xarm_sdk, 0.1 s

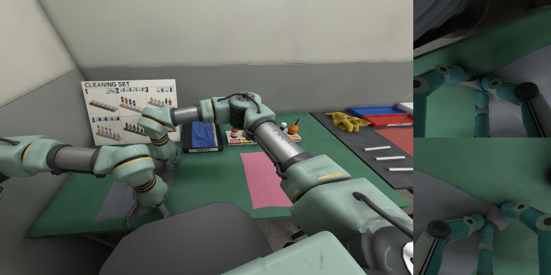R 490 24 14, 2 -3 -100, -48 -88 2, 16, tips 0 -6 145, 29 17 147, -3 8 145. L 327 75 15, -2 -2 -100, 5 100 -2, 19, tips 0 8 146, 29 -17 147, -9 -5 146. Base. Head -17 43. Camera 104 -24 506, 70 -22 -68, -30 -96 0
right.set_servo_cartesian([489.7, 23.8, 13.8, 179.0, -2.0, -28.3])
right.set_gripper_position(98)
right.move_thumb(0.0, -6.3, 145.3)
right.move_index(29.5, 16.8, 146.6)
right.move_middle(-2.9, 7.8, 145.1)
left.set_servo_cartesian([326.7, 74.9, 14.7, -178.8, -1.3, 177.1])
left.set_gripper_position(112)
left.move_thumb(0.0, 7.9, 145.9)
left.move_index(29.4, -16.8, 146.5)
left.move_middle(-9.0, -5.3, 146.1)
base.move(0.0, 0.0, 0.0)
head.move(-17.2, 43.0)

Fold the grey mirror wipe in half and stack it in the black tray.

right.set_servo_cartesian([490.7, 23.5, 12.2, 178.9, -2.0, -28.4])
right.set_gripper_position(8)
right.move_thumb(0.0, 1.6, 142.0)
right.move_index(30.4, 17.2, 146.7)
right.move_middle(-4.4, 2.1, 144.1)
left.set_servo_cartesian([325.5, 75.3, 13.5, -178.9, -1.6, 177.1])
left.set_gripper_position(23)
left.move_thumb(0.0, 4.5, 144.3)
left.move_index(29.5, -17.6, 147.2)
left.move_middle(-4.1, -2.3, 144.1)
base.move(0.0, -0.1, 0.0)
head.move(-17.3, 43.0)
